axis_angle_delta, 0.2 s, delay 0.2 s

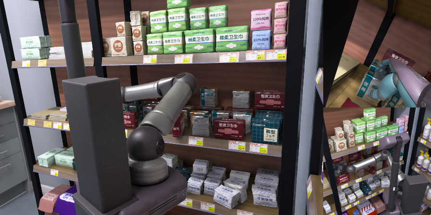R 425 596 975, 30 45 -84, 78 39 49, 63, tips 15 8 125, 21 86 126, 4 86 126, -13 86 122, -28 89 109. Base. Camera -391 -607 1330, 64 73 -25, 74 -67 -7

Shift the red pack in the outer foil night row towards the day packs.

position: -1.7 -1.6 3.4; rotation: -0.13 0.93 0.34 1.6; gripper: 6.5; thumb: 0.0 -0.1 0.0; index: 0.0 0.0 0.0; middle: 0.0 0.1 0.0; ring: 0.0 0.1 0.0; little: 0.0 0.1 0.0
base: 0.0 0.0 0.0
